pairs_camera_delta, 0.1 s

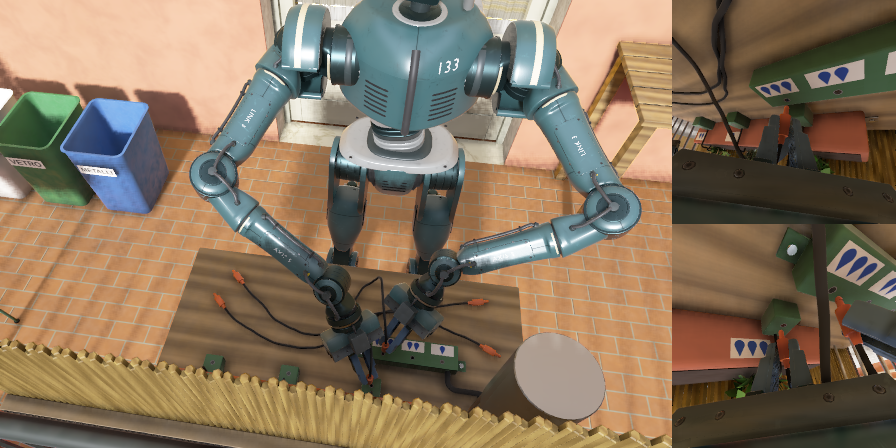R 63 303 974, 34 90 28, 87 -41 27, 13. L 109 250 1011, -49 80 35, 67 60 -43, 13. Base. Camera 1043, 0 -58 -82

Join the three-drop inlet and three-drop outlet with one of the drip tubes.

R: position x=+0 y=+0 z=+0 grip=-13 | L: position x=+0 y=+0 z=+0 grip=-13 | base forward=+0 left=+0 turn_left=+0.0
